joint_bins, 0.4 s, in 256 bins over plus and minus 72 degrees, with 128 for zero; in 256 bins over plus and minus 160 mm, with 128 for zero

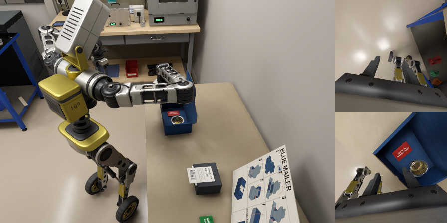R joints 99 58 -107 119 90 -80 44, 380 -229 138, 0 0 -100, 29 -96 0, 60. L joints 115 67 -121 129 92 -78 60, 334 258 150, 0 0 -100, 1 -100 0, 60. Torso joints 442. Base. Camera -388 -842 945, 59 44 -68, 60 -80 0

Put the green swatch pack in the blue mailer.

131 125 128 138 128 127 165 140 128 132 127 129 127 127 125 139 130 128 128 128
